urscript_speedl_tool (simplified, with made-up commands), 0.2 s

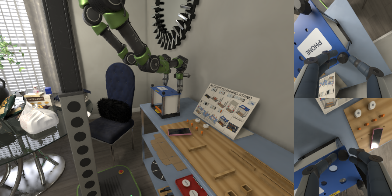R 258 349 1131, -1 98 -18, -5 -18 -98, 28, tips 0 -23 146, 12 22 147, -12 22 147. L 178 349 1368, -8 98 -18, 39 19 90, 27, tips 0 23 145, 12 -21 147, -12 -22 147. Base. Camera 582, -1 34 94, 100 2 0

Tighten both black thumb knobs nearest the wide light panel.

right: speedl(in_tool([-0.006, 0.003, -0.005, -0.01, 0.34, -1.93]), a=5)
right: rq_move(189)
right: set_thumb([0.000, 0.000, 0.000])
right: set_index([0.000, 0.000, 0.000])
right: set_middle([0.000, 0.000, 0.000])
left: speedl(in_tool([0.005, -0.003, -0.004, -0.02, -0.40, -1.92]), a=5)
left: rq_move(190)
left: set_thumb([0.000, 0.000, 0.000])
left: set_index([0.000, -0.005, 0.000])
left: set_middle([0.000, 0.000, 0.000])
set_base([0.000, 0.000, 0.00])
